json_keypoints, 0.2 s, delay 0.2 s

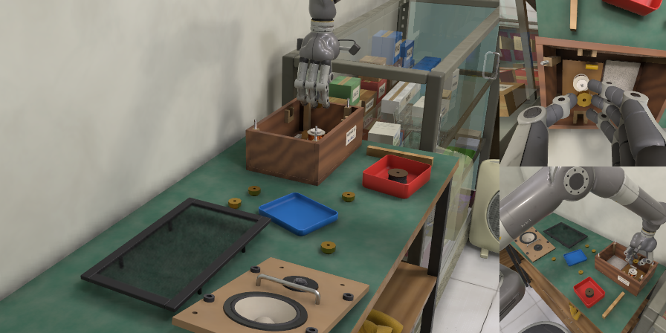R 601 -408 146, 1 7 -100, 23 97 7, 24, tips 0 -22 176, 30 17 176, 0 25 179, -30 18 177. Base. Camera 378 1218 683, 22 -88 -41, -97 -24 -1
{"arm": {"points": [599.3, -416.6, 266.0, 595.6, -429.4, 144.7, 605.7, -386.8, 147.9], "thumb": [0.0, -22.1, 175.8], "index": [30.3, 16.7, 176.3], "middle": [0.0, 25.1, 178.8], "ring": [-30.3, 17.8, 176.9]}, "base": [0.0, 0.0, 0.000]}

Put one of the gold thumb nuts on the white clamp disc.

{"arm": {"points": [599.6, -415.2, 260.9, 598.0, -421.5, 140.2, 603.9, -393.1, 142.1], "thumb": [0.0, -16.1, 174.0], "index": [30.3, 17.1, 176.3], "middle": [0.0, 15.0, 175.8], "ring": [-30.3, 17.7, 177.0]}}
